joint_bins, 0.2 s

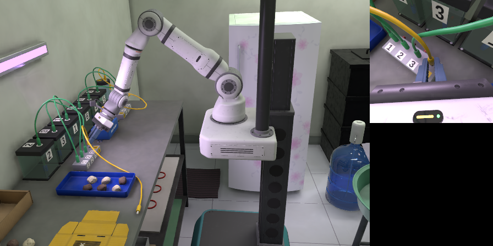R joints -3 45 112 116 31 -149, 665 132 865, 52 48 -70, 67 -74 -1, 11. Torso joints 518. Base. Camera 7 1367 1518, 17 -90 -41, -99 -16 -5

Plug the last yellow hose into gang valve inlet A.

128 131 126 130 128 126 1 128 128 128 128
